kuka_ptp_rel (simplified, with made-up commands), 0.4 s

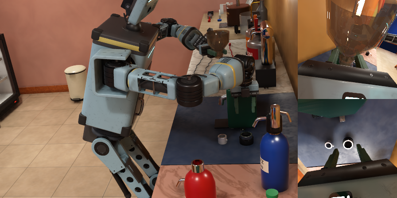R joints 102 29 -83 85 83 -93 -40, 547 -151 143, -1 0 -100, 100 9 -1, 56. L joints 102 78 -96 130 38 12 43, 447 162 307, 48 -88 0, -88 -48 2, 44. Torso joints 460. Base. Camera 514 -1745 889, -21 90 -38, 98 17 -13

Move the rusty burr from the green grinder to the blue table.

R: PTP_REL {A1 7.10, A2 -5.73, A3 3.85, A4 -3.83, A5 5.28, A6 -7.98, A7 35.87}
L: PTP_REL {A1 -0.23, A2 -0.06, A3 -0.04, A4 -0.15, A5 0.03, A6 0.14, A7 -0.13}
L: GRIP(39.2)
